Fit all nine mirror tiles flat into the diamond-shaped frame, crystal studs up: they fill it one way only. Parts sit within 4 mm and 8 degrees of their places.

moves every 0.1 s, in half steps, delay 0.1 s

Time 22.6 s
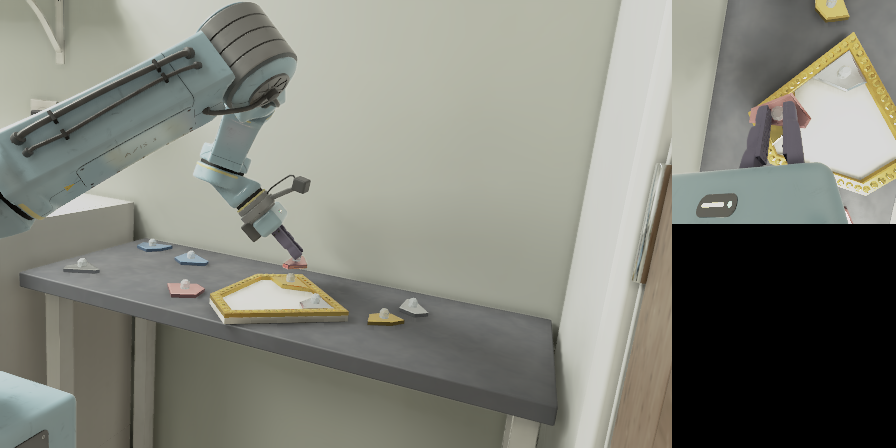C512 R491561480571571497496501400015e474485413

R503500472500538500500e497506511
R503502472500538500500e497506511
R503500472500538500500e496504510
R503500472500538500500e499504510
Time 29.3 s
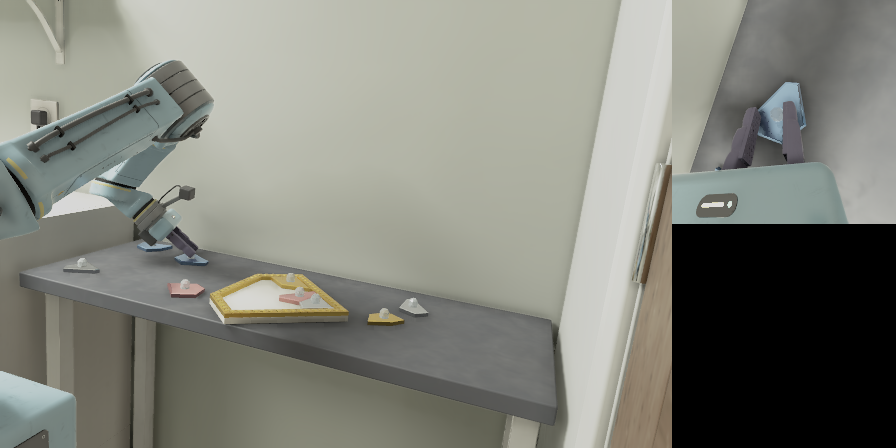C512 R435575516575566509512501401026e440500456

hold
hold
hold
hold
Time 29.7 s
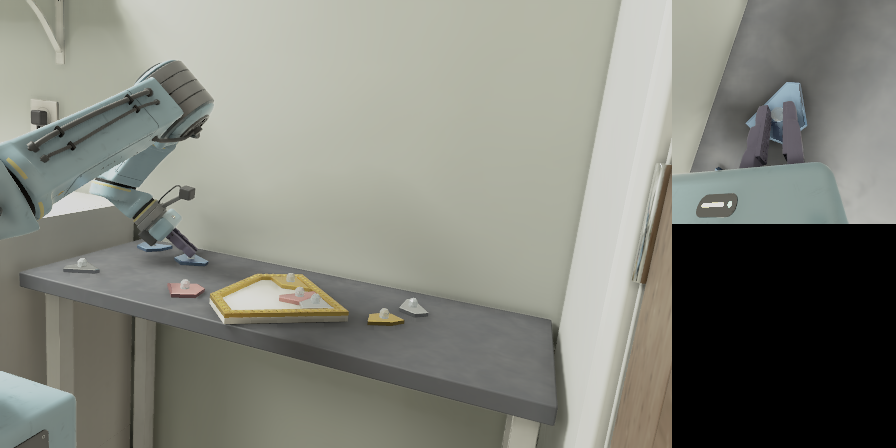C512 R435575516575566509512501401014e440500456

hold
R500482500
R500464500e503480489
R504452496500494500500e510470479
R511450491500488500500e517460469
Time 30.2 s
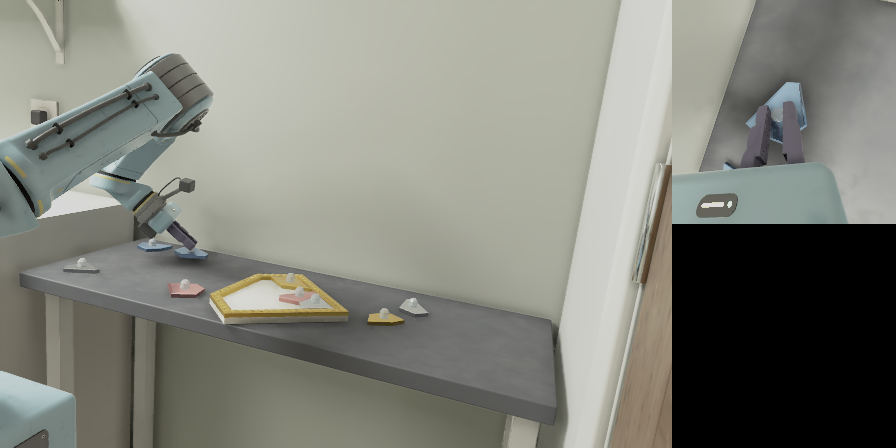C512 R435570516575566510512501401014e440498455

R517452486500480500500e525458460
R522464483500472500500
R527482481500468500500
R529492478500464500500
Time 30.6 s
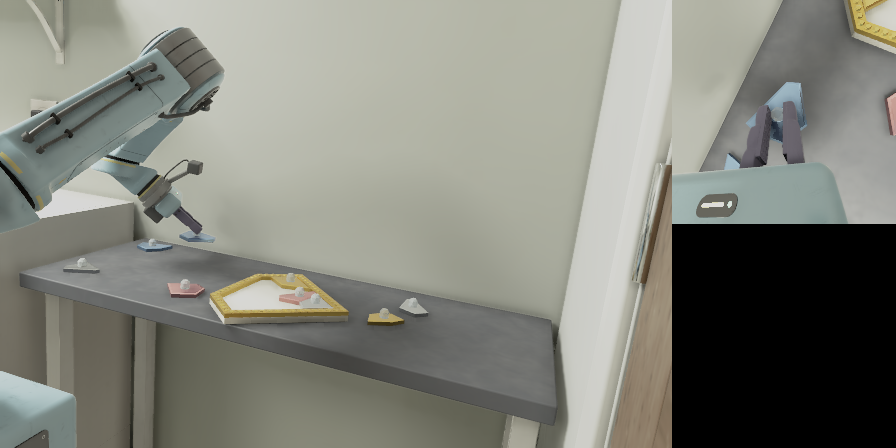C512 R440561512572566522529501404014e446489447

R529498478500464500500e555486447
R529500476500462500500e557492444
R528502477500462500500
R528500477500464500500
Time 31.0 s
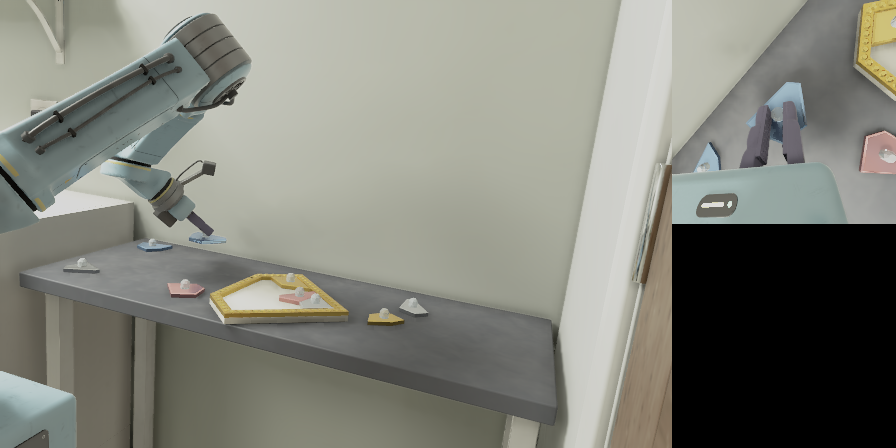C512 R446561508563565541555500416014e457485435

R528500480500464500500
R529500478500464500500e554502433
R528500477501464501500
R528500477500462500500
